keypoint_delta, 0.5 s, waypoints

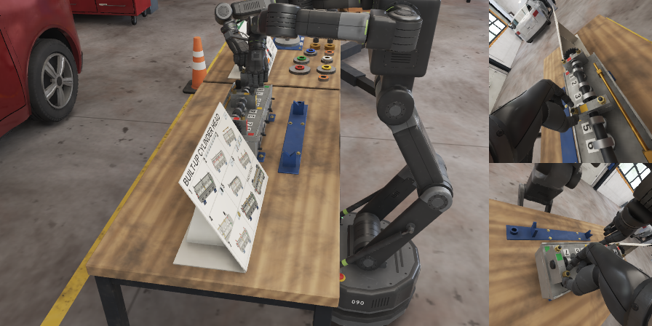R -12 671 1702, 0 100 -1, 61 -1 -79, 8, tips 15 30 124, 16 63 126, 7 43 74, -10 40 66, -22 39 59. L 20 670 1501, 0 100 0, 4 0 100, 8, tips 15 -30 124, 15 -63 126, 6 -43 74, -10 -40 66, -22 -39 59. Base. Camera 860, -1 55 84, 100 1 0

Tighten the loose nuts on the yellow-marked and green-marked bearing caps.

R500500501501500496497501511t500505500i500495500m500500499r500500500l500500500 L500500500499501494500501510t500495500i500506500m500500500r500500500l500500500 B500500500
